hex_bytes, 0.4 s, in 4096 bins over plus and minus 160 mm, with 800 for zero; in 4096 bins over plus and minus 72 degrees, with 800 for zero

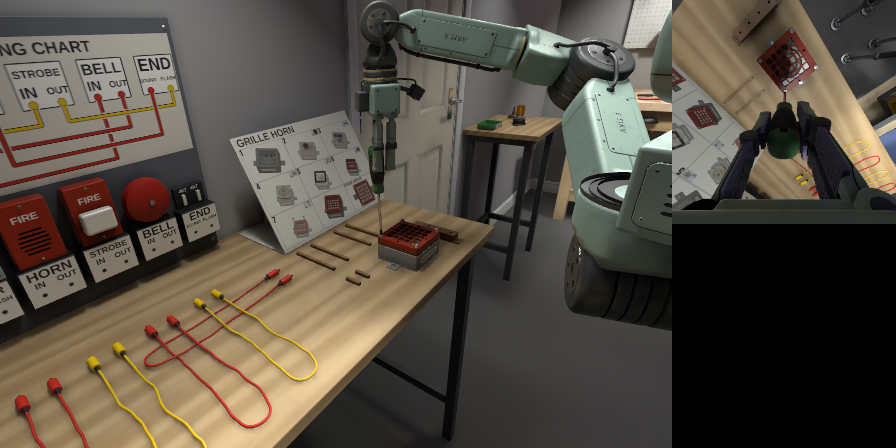R 79 217 740, 0 100 -1, 17 -1 -98, 31. Base. Camera 449, -3 44 90, 100 6 0

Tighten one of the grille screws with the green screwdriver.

7E38097F17FD80036ED15800800800
